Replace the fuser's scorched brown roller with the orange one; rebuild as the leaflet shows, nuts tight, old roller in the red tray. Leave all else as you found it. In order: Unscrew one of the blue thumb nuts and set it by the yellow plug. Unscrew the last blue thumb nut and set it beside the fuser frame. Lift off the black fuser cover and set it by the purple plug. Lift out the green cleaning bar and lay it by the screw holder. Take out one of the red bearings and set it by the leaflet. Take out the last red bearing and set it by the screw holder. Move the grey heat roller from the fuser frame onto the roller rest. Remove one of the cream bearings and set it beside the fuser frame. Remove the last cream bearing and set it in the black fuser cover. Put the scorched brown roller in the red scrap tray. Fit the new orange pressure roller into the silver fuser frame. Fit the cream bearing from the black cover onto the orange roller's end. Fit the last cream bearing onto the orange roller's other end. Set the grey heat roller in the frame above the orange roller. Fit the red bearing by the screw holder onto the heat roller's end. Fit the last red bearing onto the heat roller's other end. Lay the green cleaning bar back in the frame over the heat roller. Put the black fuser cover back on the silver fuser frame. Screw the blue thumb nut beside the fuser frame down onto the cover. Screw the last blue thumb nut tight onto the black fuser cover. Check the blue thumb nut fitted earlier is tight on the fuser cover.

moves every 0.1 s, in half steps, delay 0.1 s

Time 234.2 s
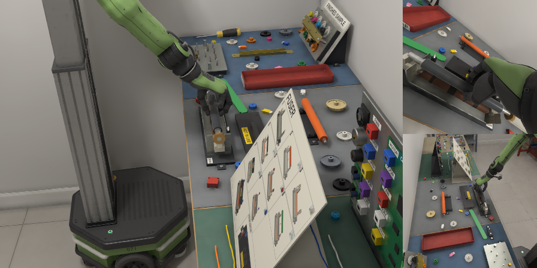C532 R498689582499600500600501508020t515530624i523565625m506565625r490542557e430584571

R498464501e496466500
R498482501e494486501
hold
hold
hold
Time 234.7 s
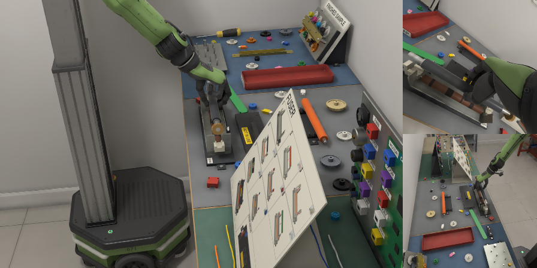C532 R498683582500600500600500508020t515530624i523565625m506565625r490542556e429577571

hold
R523478501505496504500
R547458502511494508500
R566444505515492506500
R573438504518490499500
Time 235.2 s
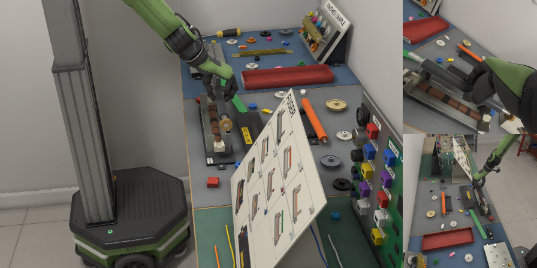C532 R504677583496600505599503511020t515530624i523565625m506565625r490542556e437571571

R572428502520488491500
R564424500520488487500
R562422501516492484500
R565422503509496484500
R569422506505498484500
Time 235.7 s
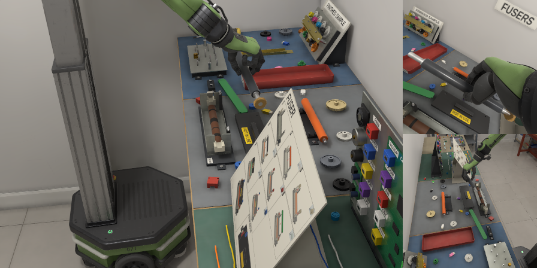C532 R523657584505598521598491519020t515530624i523565625m506565625r490542556e445564573

R567422507502500483500
R566422508499504482500
R566420508497506481500
R564420509492510481500
R564420509490514481500
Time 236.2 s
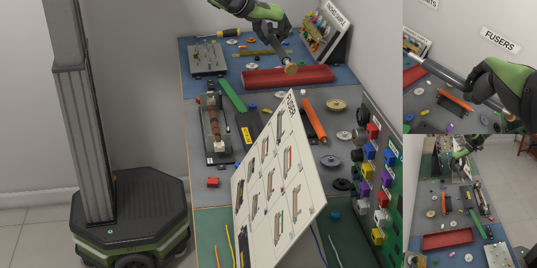C532 R542636585521596520595476517020t515530624i523565625m506565625r490542556e448557574

R562418510488516482500
R558420510488516486500
R550430509489514492500
R542446507492510498500
R524470503
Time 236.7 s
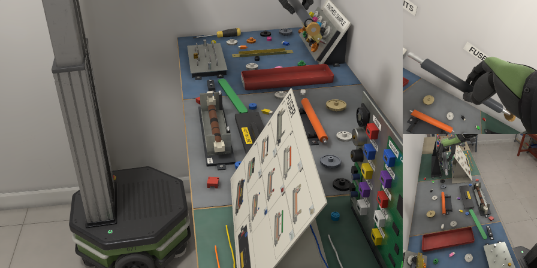C532 R558615587534594506594466507020t515530624i523565625m506565625r490542556e455544579

R507490501
hold
hold
hold
hold
